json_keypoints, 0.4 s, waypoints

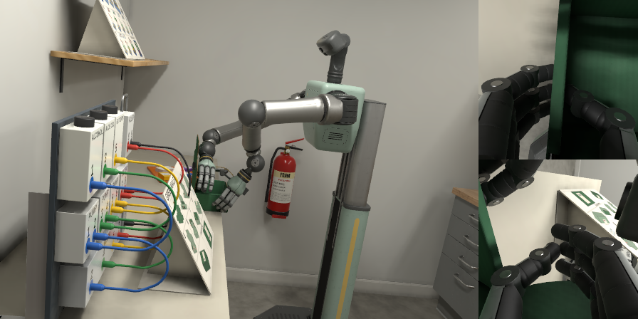R 546 162 961, -3 88 -47, -14 46 88, 0, tips 0 -6 144, 23 2 146, 0 8 147, -23 2 146. L 479 114 878, 56 10 -82, 8 -99 -7, 3, tips 0 12 142, 23 -9 144, 0 -9 144, -23 -8 144. Base. Camera 578 1817 1451, -9 -97 -21, -99 6 13
{"right": {"points": [549.2, 56.0, 1017.5, 547.6, 157.4, 952.7, 544.7, 166.6, 970.3], "thumb": [0.0, -6.3, 144.4], "index": [23.0, 2.2, 146.0], "middle": [0.0, 8.1, 147.3], "ring": [-23.0, 2.4, 146.0]}, "left": {"points": [411.5, 102.0, 976.2, 480.0, 102.8, 877.1, 478.2, 125.9, 878.7], "thumb": [0.0, 12.0, 142.4], "index": [23.0, -9.4, 144.0], "middle": [0.0, -8.8, 143.9], "ring": [-23.0, -8.2, 143.8]}, "base": [0.0, 0.0, 0.000]}

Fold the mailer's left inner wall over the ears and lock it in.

{"right": {"points": [548.0, 59.1, 1015.7, 546.7, 160.5, 950.8, 543.9, 169.7, 968.4], "thumb": [0.0, -3.2, 143.3], "index": [23.0, 1.8, 145.3], "middle": [0.0, 4.8, 146.0], "ring": [-23.0, 2.5, 145.9]}, "left": {"points": [411.7, 102.2, 973.0, 480.3, 105.4, 874.0, 478.6, 125.3, 875.5], "thumb": [0.0, -12.0, 129.4], "index": [23.0, 4.4, 137.4], "middle": [0.0, 5.1, 137.9], "ring": [-23.0, 3.6, 138.1]}, "base": [0.0, 0.1, 0.000]}
